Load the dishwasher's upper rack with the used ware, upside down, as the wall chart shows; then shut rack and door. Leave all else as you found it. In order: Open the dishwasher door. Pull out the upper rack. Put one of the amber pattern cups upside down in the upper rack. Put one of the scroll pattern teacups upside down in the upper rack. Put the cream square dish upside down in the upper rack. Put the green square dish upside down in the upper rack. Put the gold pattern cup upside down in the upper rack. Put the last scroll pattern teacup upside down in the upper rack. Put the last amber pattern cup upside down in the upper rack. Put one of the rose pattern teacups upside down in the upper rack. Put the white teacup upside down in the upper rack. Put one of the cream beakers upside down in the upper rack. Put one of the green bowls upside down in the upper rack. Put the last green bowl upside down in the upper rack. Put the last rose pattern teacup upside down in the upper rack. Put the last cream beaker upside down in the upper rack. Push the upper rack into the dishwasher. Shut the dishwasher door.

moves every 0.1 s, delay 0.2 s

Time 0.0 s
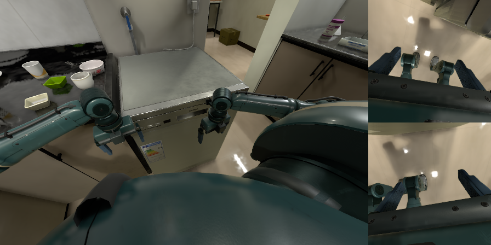C549 R529619332500600501589500546110e602564310 L443605312500600501589500546110e389558260 E472549

hold
E510490
E534465
E565431
E592402
E605389
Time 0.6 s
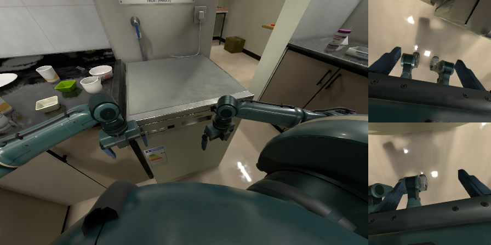C542 R540621326500600501593500535110e610566296 L452607316500600501593500536110e393561271 E479543

E598397
E572424
hold
hold
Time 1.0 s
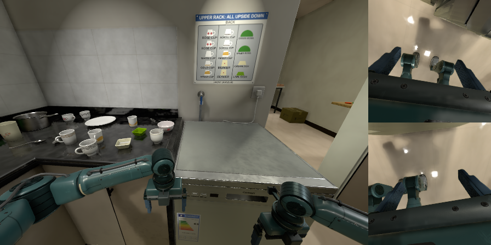C517 R575631298500600501600500495110e627575243 L491617325500600501600500495110e418570307 E502518

hold
hold
hold
hold
hold
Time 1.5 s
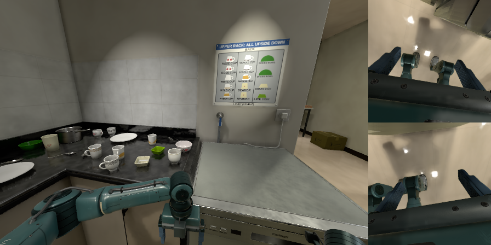C514 R579632293500600501599500489110e628577235 L497618325500600501599500489110e423571311 E506514

E508501
E532505
E565509
E598514
E618517
E620517
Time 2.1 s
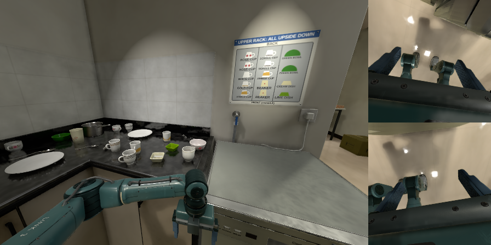C515 R591631274500600501595500468110e626576207 L517618323500600501595500468110e443571325 E518516

E605515
E573510
hold
hold
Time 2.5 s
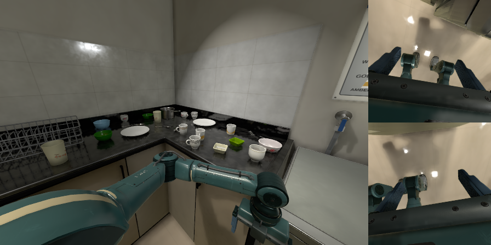C519 R603630228500600501570500429110e604574152 L558616304501600500571500429110e492569340 E545519

hold
hold
hold
hold
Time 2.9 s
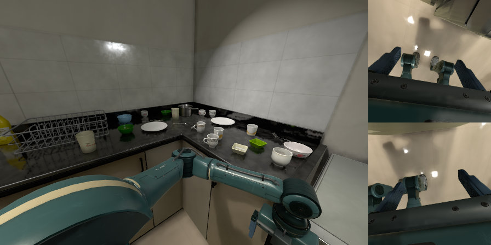C519 R602630222500600501566500425110e599574146 L562616301501600500566500425110e499569340 E548520

R500500499 L499499501
R503500491 L497493504
R505501484502500500500 L494486508
R505501484508502499500 L488479514
R505501489513503498500 L483474520
R505500493516504498500 L479472526502497499500
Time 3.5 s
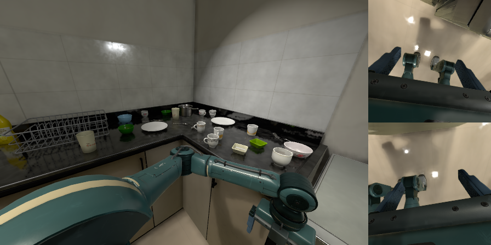C519 R604630217501600506565504424110e597566139 L559611304501600500566500425110e495567342 E548520

R504500495518505499500 L478472530504494497500
R504500495519505499500 L477473532507492494500
R504499496519505499500 L478474533508490492500
R505499496519505499500 L478475533509489491500
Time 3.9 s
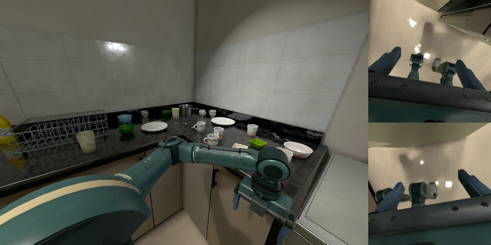C519 R606631214504595530560521423110e593543132 L550599316506600506572500430110e483561348 E548520

R505499496519505500500 L478477532509489491500
R504499497516504500500 L481480528507491493500
R504499497513504500500 L485484523506492494500
R503500497511503499500e506487510 L487487520505493495500e476491500
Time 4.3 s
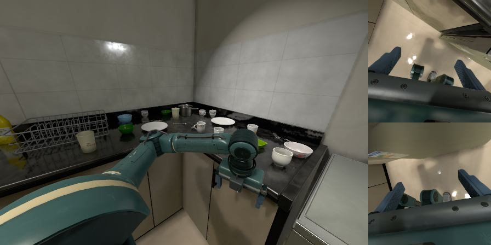C519 R607630212508585553555541427110e590530132 L541589329517597519581498442110e468556351 E548520

R504500496513503499500e512483518 L484484524506492494500
R504499496516504500500e512491517 L479480531507490493500
R508499494518506500500 L475477534508488493500
R506499493519505501500 L474477535508487493500
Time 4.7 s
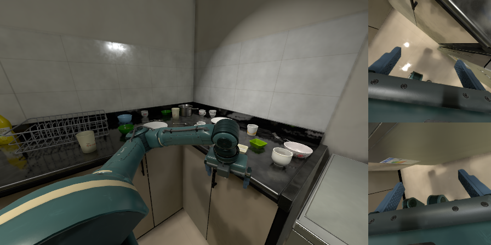C520 R609631210512573568552554433110e594525137 L534582340523593530588494452110e455552351 E548520

R506500492519505501500 L474476535508487493500
R507500491519505501500 L474477537508486494500
R508501490519505501500 L473477537508486495500
R509502489518506501500 L473478536509486495500
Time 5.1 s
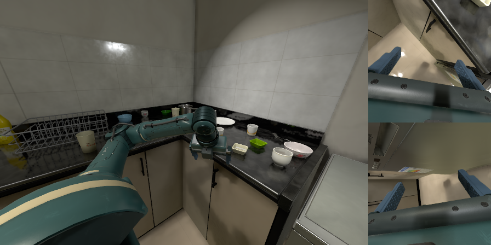C519 R612630207516552584546571447110e595531136 L523572355524586545595489469110e441549348 E548520

R510503487518506502500 L472477536509486496500
R512504484518506504500 L472477536508486497500
R516508479516508505500 L472478535508486497500
R520511475514510507500 L472479534508487498500
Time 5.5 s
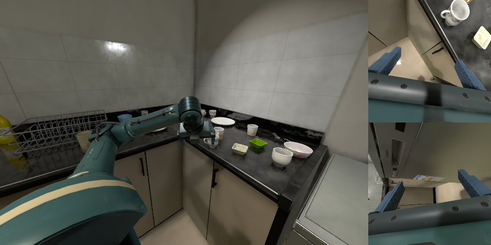C519 R616632201523528593540585465110e594543133 L511562371519578560598486488110e432548345 E548520

R520512476508508506500 L476482530506490499500
R516513481499505505500 L481486523503494500500
R510509488496502503500 L488491515502497501500
R504504495497501501500
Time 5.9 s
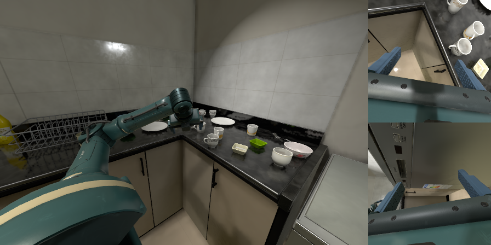C519 R624637191531520593528591471110e592552131 L501554384511572568599484501110e427547343 E548520

hold
hold
hold
R500497500 L500498500e499495498
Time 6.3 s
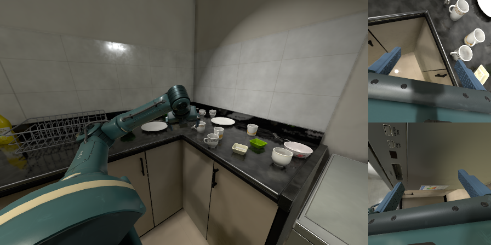C519 R625638190531522592527591469110e592552131 L500553385510572569599485502110e427547342 E548520

R500491500e500491500 L500492500e499489499
R500486500e500486500 L500485500e499484500
R500486500e500486500 L500486500e500485500
R500492500 L500492500e500491500
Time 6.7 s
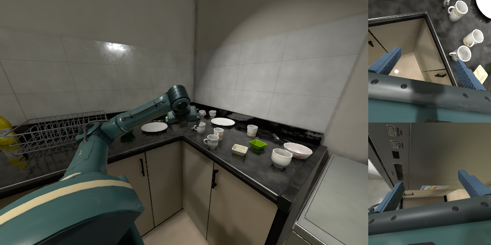C519 R625637190531522592527591469110e592552131 L500553385510572569599485502110e427546342 E548520

hold
hold
hold
B500501499
B500503498
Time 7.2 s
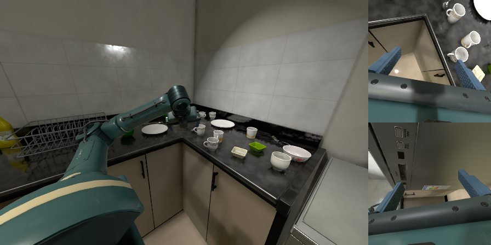C519 R625638190531523592527591468110e592552131 L500553385510572569599485502110e427546342 E548520

B500507497
B499510495
B499514493
B499517491
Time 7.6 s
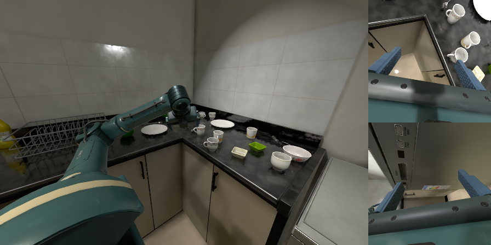C519 R625638190531523592527591469110e592552131 L500553385510572569599485502110e427546342 E548520

B499520489
B498522488
B498525487
B499527486
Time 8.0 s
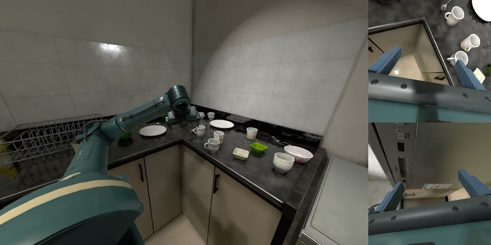C519 R625638190531523592527591469110e593552131 L500553385510572569599485502110e427546341 E548520

B499530484
B498532483
B498534482
B498535481
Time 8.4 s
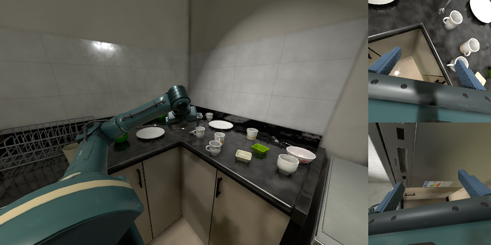C519 R625638190531523592527591469110e594552130 L500553385510572569599485502110e428546341 E548520

B498537480
B498538479
B498539479
B498539479
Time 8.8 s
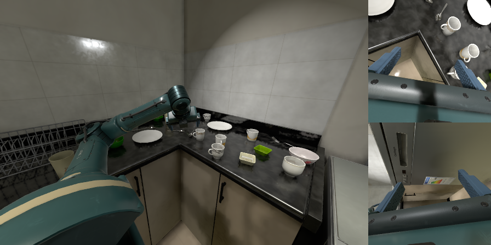C519 R625638190531522592527591469110e592552131 L500553385510572569599485502110e427546342 E548520

B498540479
B498540479
B498540479
B498539479
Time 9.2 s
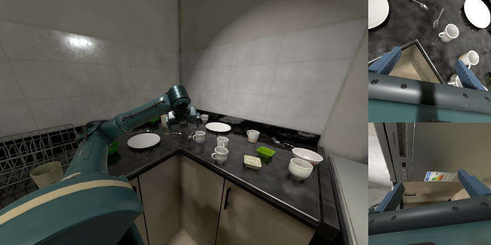C519 R625638190531523592527591469110e592552131 L500553385510572569599485502110e427546342 E548520

B498539479
B498538479
B498537480
B498535481
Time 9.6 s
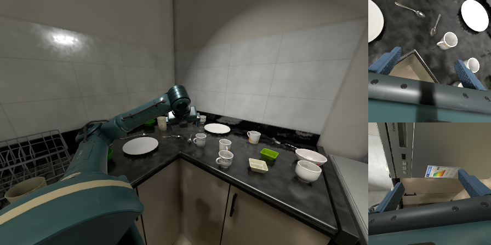C519 R625638190531523592527591468110e592552131 L500553385510572569599485502110e427546342 E548520

B499533483
B499531484
B498529484
B498527485
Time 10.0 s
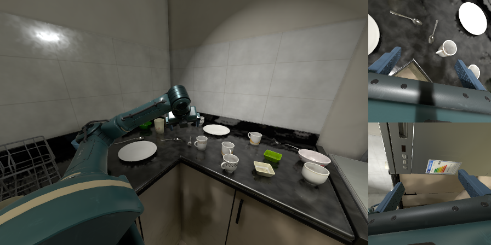C520 R625638190531523592527591468110e594552130 L500553385510572569599485502110e427546341 E548520

B499524487
B499521489
B499519490
B499516492
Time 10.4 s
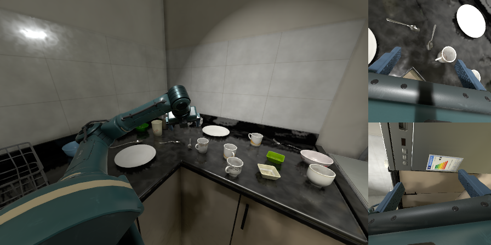C520 R625638190531523592527591468110e592552131 L500553385510572569599485502110e427546342 E548520

B499512493
B499509495
B499506497
hold
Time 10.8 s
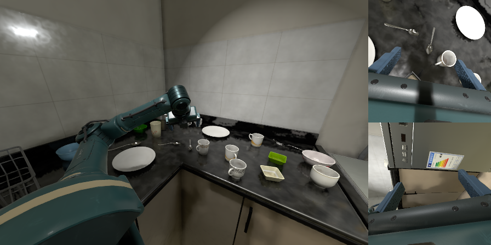C519 R625638190531523592527591468110e592552131 L500553385510572569599485502110e427546342 E548520

hold
hold
E496502
E477507
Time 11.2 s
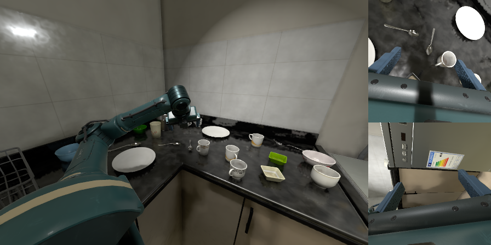C519 R625638190531523592527591469110e592552131 L500553385510572569599485502110e427546342 E548520

E447515
E412524
E383532
E363538
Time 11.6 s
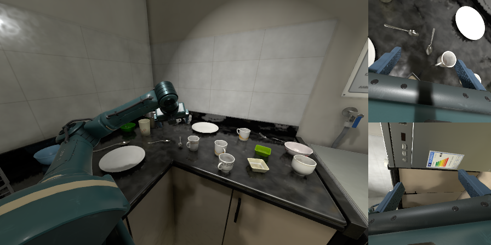C522 R630637213515523596533591474110e608551149 L472552383497572570597485519110e408545328 E538523

E356540
E362538
E381532
E411524
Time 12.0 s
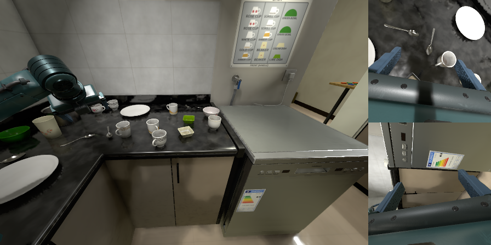C532 R615633290459523588542591496110e633547224 L390548343459572556570485570110e367541262 E504532

E447514
hold
hold
hold
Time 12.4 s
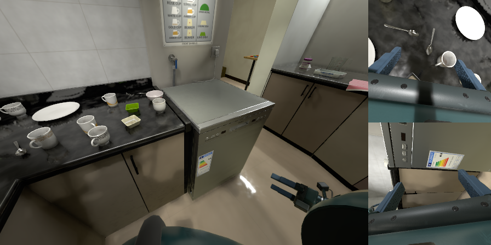C536 R592631323434523572541591509110e628545266 L360547306444572541545485588110e363540222 E487537

hold
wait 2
R499500510504501501500
R497499520508502502500
R495498526511503506500
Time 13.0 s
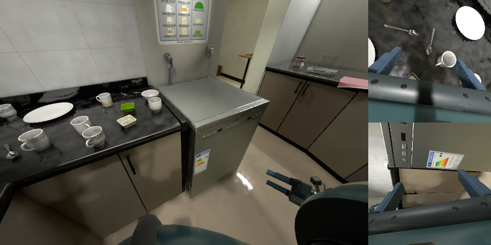C537 R591631324433522571541591510110e627547267 L360547305444572541545485588110e363539221 E486537

R496496527512503509500
R496494528514504510500
R495493529514504511500
R495492530514503512500
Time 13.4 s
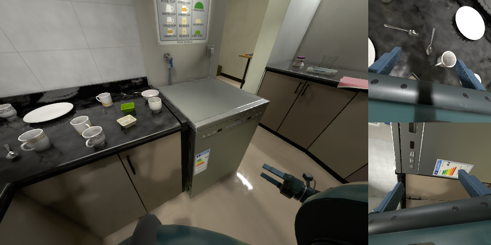C537 R589630335435504576533592524110e626560265 L360547305444572541545485588110e363540221 E486537

R495491530513503512500
R495490530512502512500
R494488531512502513500
R494487532510502515500
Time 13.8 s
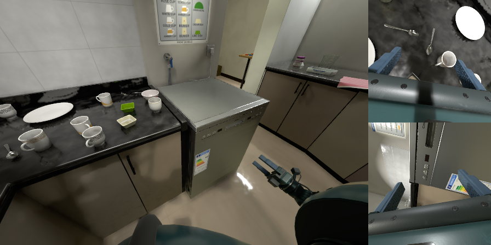C537 R587626348440477577518589541110e619577266 L360547305444572541545485588110e363540220 E486537

R494486533509502516500
R494485534507502516500
R493485534505501517500
R493484534504501518500
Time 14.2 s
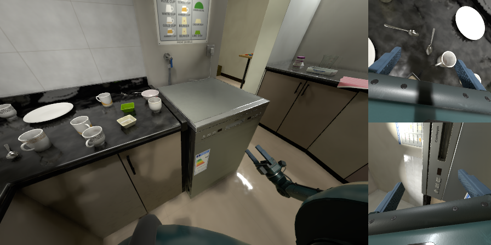C537 R584620362450453573500584554110e607590274 L360547305444572541545485588110e363540221 E486537

R493485534503502518500
R494486532501502517500
R493488530499502515500
R493491526497502511500
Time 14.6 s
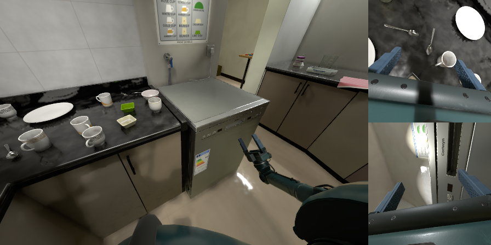C537 R581613377465438570479578559110e593596285 L360547305444572541545485588110e363540221 E486537

R493495522496501507500
R496498513
hold
hold
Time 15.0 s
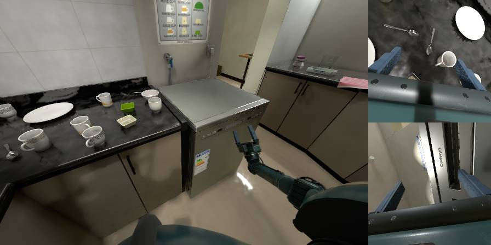C537 R579610387475436573469576557110e588596290 L360547305444572541545485588110e363539221 E486537

hold
hold
R498490505
R495480511
R493479514
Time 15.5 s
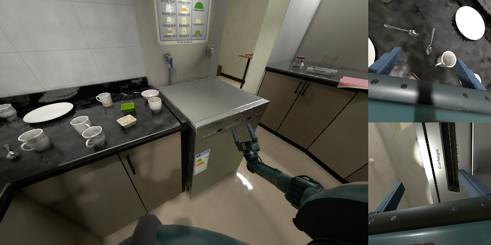C537 R578610388475436573469577556110e589596289 L360547305444572541545485588110e363539221 E486537

R492485514
R493488512
R495488509500499500500
R497491506
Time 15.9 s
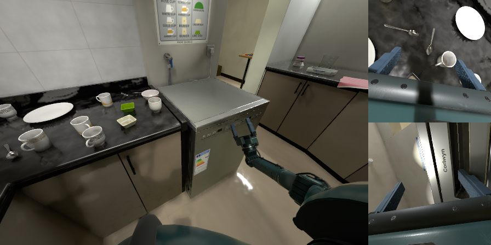C537 R575601393475436573469577557110e590594291 L360547305444572541545485588110e363540220 E486537

R498493504
R500495500
R502495496501500500500e508496497
R505495492e510496495
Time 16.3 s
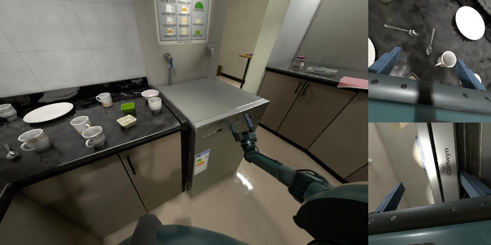C537 R574598396475436573469577556110e591593291 L360547305444572541545485588110e363540220 E486537

R507493487502500501500e513497492
R510494481504501502500
R514494476505500502500
R516496471505500502500
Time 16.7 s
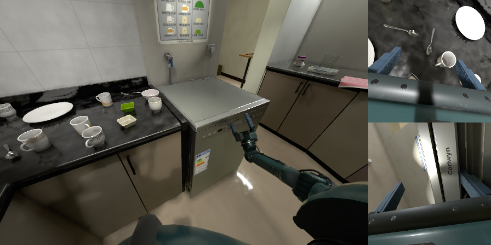C537 R575598393475436573468576556110e593592289 L360547305444572541545485588110e363539219 E486537

R517498470505500502500
R513505476505500502500
R514508475505500501500
R516509471504500500500
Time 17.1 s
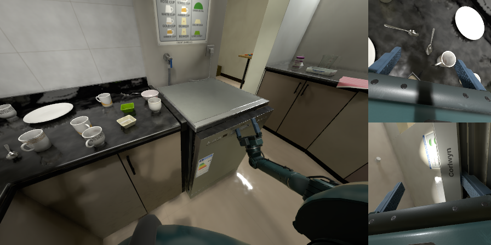C537 R580599384477431568465571561110e597593284 L360547305444572541545485588110e363540220 E486537

R518509469504498499500
R519508467503496497500
R519508466503495495500
R517507470502495495500
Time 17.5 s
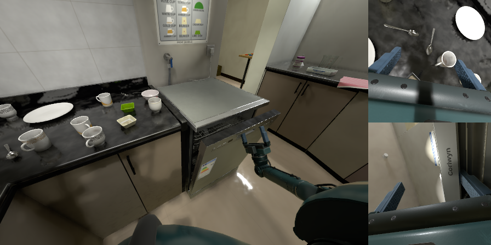C537 R587602372476427563464568565110e602593278 L360547305444572541545485588110e363540220 E486537

R513505478501496496500
R507503490498498496500
R501502499495499495500
R499503503490500494500
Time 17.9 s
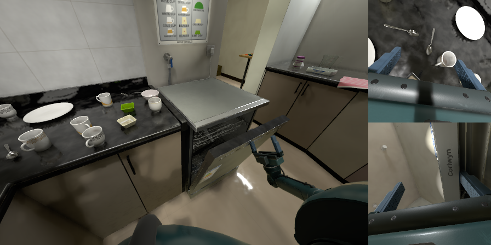C537 R593605360467428561465569563110e606591274 L360547305444572541545485588110e363539220 E486537

R498503503486500492500
R499502502484500491500
R499502501483500490500
R501503498483500490500
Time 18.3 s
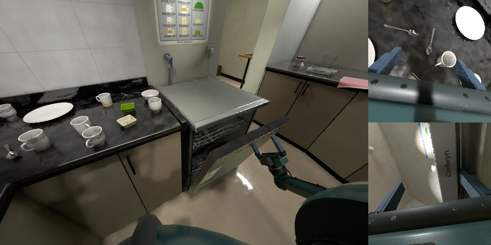C537 R593606361460442571472582551110e615582269 L360547305444572541545485588110e363540220 E486537

R502504495483500490500
R503503494483499489500
R502502495484498488500
R501501497485497488500
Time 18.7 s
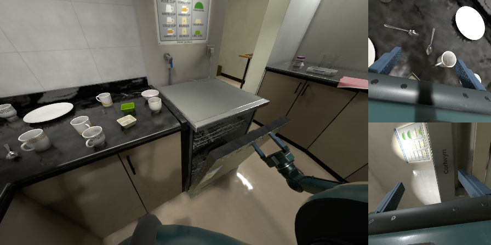C537 R594608360453468583485595528110e624564266 L360547305444572541545485588110e363540220 E486537

R500500500486496488500
R499498502486496488500
R497497504485496488500
R496496505485495487500
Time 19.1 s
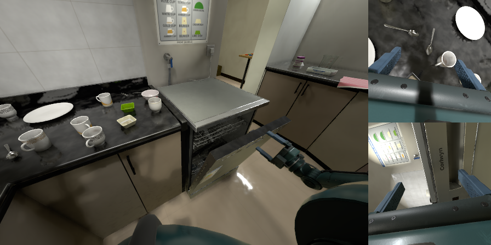C537 R594608359446496584502600506110e627547268 L360547305444572541545485588110e363540220 E486537

R496496506486495487500
R495499508486496487500
R494501509485496487500e498484502
R493503510485497487500e497487504
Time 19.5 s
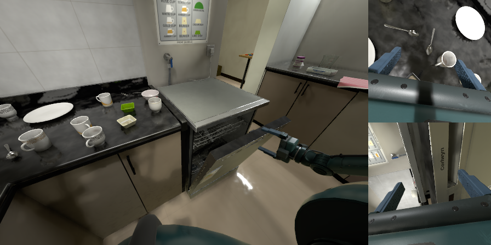C537 R593607361443525578521597485110e626534270 L360547305444572541545485588110e363540221 E486537

R494504511486498487500
R494507510486499487500
R493509511486500486500
R492514512486500485500
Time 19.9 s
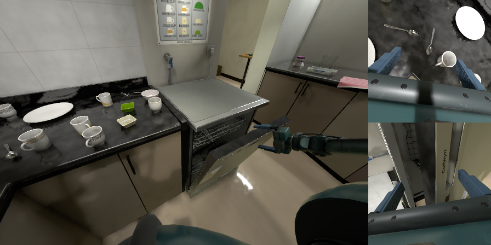C537 R590608366447551568539586466110e624528274 L360546305444572541545485588110e363539221 E486537

R491519512488500485500
R492522509490500486500
R495521505493500489500
R497512502496500494500
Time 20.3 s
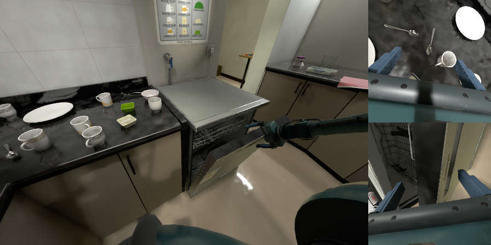C537 R587614371461573556556567451110e612518291 L360546305444572541545485588110e363539221 E486537

hold
R501500500500500499500
hold
hold
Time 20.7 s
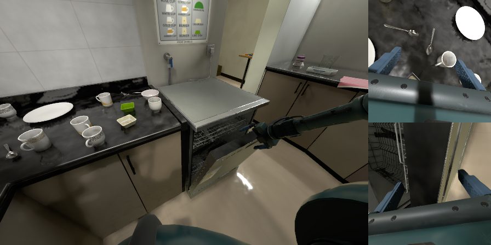C537 R586619372467579552561560448110e608517296 L360546305444572541545485588110e363539221 E486537

R503502490499500500500
R508505480498501500500
R512507469497501500500
R515509462496502500500
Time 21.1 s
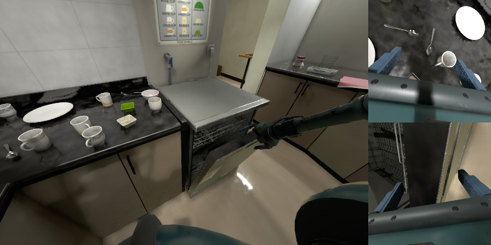C537 R587619369468579552561559447110e610517293 L360547305444572541545485588110e363539221 E486537

R516513454495501500500
R516515454495501500500
R515516454494501500500
R515517454494502500500
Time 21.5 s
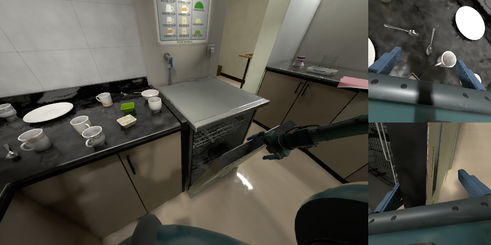C537 R593624353469582548560556443110e616516284 L360546305444572541545485588110e363539221 E486537

R515518454495502499500
R515519455495502499500
R515520456494502499500
R515521457494501499500
